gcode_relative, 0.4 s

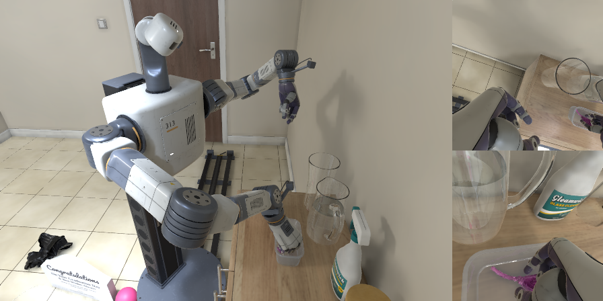R 496 69 828, -21 23 -95, 96 -12 -24, 12, tips 16 28 124, 15 67 126, 7 43 71, -10 40 66, -22 39 62. L 329 355 1133, 14 -80 -59, -25 -61 76, 10, tips 15 -29 124, 16 -64 125, 6 -44 74, -10 -40 66, -21 -39 60. Base. Camera 715 -547 1591, -51 68 -53, 81 59 -2

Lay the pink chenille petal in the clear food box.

T1 G91 G1 X-0.2 Y-0.1 Z76.0 A0.0 B0.0 C0.0 S11.3
T1 M100 (index) 0.5 -1.3 0.3
T1 M100 (middle) -0.9 0.0 1.7
T1 M100 (ring) 0.1 0.2 1.0
T1 M100 (little) 0.9 -0.2 -1.6
